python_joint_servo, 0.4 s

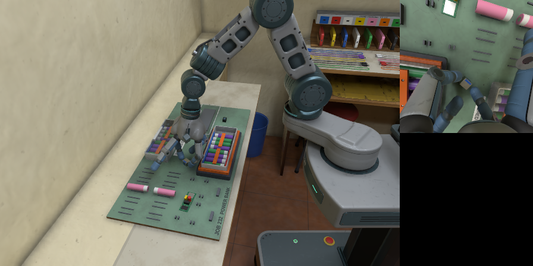R joints 45 -46 21 121 -8 30 52, 540 -71 29, 12 12 -99, 68 -73 0, 30, tips 0 -24 158, 126 0 136, 0 24 157, -20 0 125. Torso joints 562. Base. Camera 458 687 686, 4 -81 -59, -100 -2 -3
arm.servo_j([0.785, -0.802, 0.374, 2.119, -0.132, 0.517, 0.914])
arm.gripper.move(0.030)
arm.move_thumb(0.000, -0.024, 0.158)
arm.move_index(0.126, 0.000, 0.136)
arm.move_middle(0.000, 0.024, 0.157)
arm.move_ring(-0.020, 0.000, 0.125)
torso.move(0.562)
base.move(0.000, 0.000, 0.000)

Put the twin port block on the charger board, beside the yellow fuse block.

arm.servo_j([0.789, -0.802, 0.355, 2.110, -0.141, 0.548, 0.883])
arm.gripper.move(0.026)
arm.move_thumb(0.000, -0.023, 0.157)
arm.move_middle(0.000, 0.022, 0.157)
